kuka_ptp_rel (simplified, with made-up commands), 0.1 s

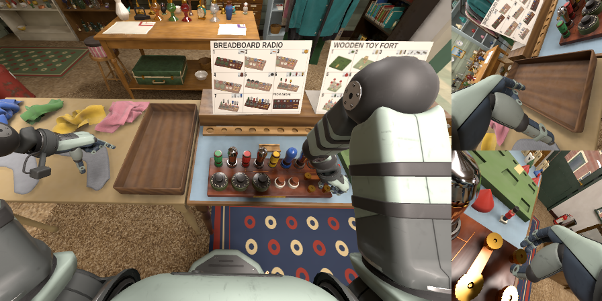R joints 127 -1 -5 116 32 -17 95, 393 -363 813, 0 0 -100, -27 -96 0, 33, tips 12 17 104, 20 62 105, 5 62 106, -8 34 55. L joints 151 10 -58 117 -62 -18 -54, 402 387 975, 0 0 -100, -86 50 0, 61, tips 12 11 103, 13 -89 104, 5 -36 62, -9 -34 55. Torso joints 671. Base. Camera 126 8 1396, 59 1 -80, 2 -100 1

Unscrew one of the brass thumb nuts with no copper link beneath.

R: PTP_REL {A1 0.06, A2 -0.15, A3 0.01, A4 0.21, A5 0.03, A6 0.25, A7 -0.04}
R: GRIP(30.1)
R: SET_thumb({thumb_x 0.9, thumb_y 2.3, thumb_z 0.0})
R: SET_index({index_x 0.0, index_y -2.1, index_z 0.1})
R: SET_middle({middle_x 0.0, middle_y -2.9, middle_z -1.0})
L: GRIP(61.3)
